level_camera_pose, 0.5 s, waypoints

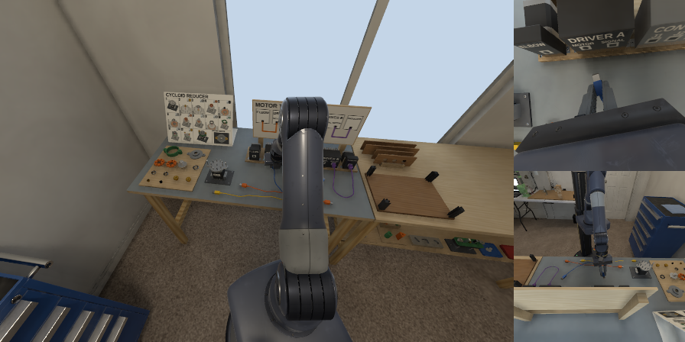R 87 689 667, -5 90 43, 100 1 8, 14. Base. Camera 762, 0 74 67, 100 0 0
R522672417495590543600501508014 B500500500

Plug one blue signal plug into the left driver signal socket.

R529677425505590543599501487000
